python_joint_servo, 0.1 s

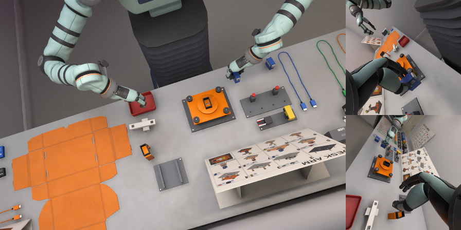R joints 34 56 -13 121 109 -99 23, 426 -205 242, 0 0 -100, 53 85 0, 34, tips 13 16 105, 20 62 105, 6 63 106. L joints 58 73 -68 117 114 -52 -27, 388 179 134, 0 1 -100, -8 100 1, 15, tips 13 -25 104, 20 -52 106, 5 -52 105. Torso joints 281. Base. Camera 854 -46 1124, -36 -5 -93, 26 95 -15
right.servo_j([0.599, 0.970, -0.221, 2.112, 1.901, -1.734, 0.393])
right.gripper.move(0.034)
right.move_thumb(0.013, 0.016, 0.105)
right.move_index(0.020, 0.062, 0.105)
right.move_middle(0.006, 0.063, 0.106)
left.servo_j([1.004, 1.282, -1.195, 2.039, 1.998, -0.905, -0.478])
left.gripper.move(0.015)
left.move_thumb(0.013, -0.025, 0.104)
left.move_index(0.020, -0.052, 0.106)
left.move_middle(0.005, -0.052, 0.105)
torso.move(0.281)
base.move(0.000, 0.000, 0.000)

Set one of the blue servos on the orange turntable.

right.servo_j([0.597, 0.970, -0.219, 2.113, 1.901, -1.733, 0.392])
left.servo_j([1.128, 1.123, -1.237, 1.966, 1.955, -0.940, -0.351])
left.gripper.move(0.000)
left.move_thumb(0.014, -0.039, 0.099)
left.move_index(0.019, -0.044, 0.103)
left.move_middle(0.005, -0.046, 0.102)
